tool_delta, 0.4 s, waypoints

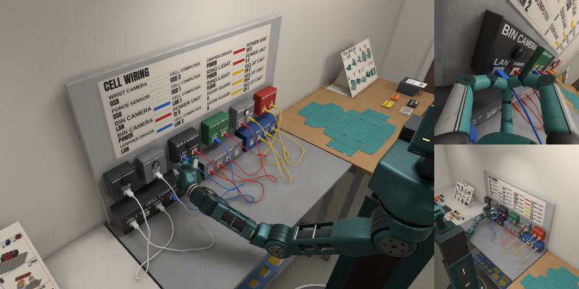R -107 802 934, -8 0 100, 99 6 8, 2, tips 0 -7 134, 8 5 137, -9 5 137. Base. Camera 976, 1 61 79, 100 -1 0

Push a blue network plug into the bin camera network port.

R506506480500500500523t500488502i509505500m491505500 B500500500
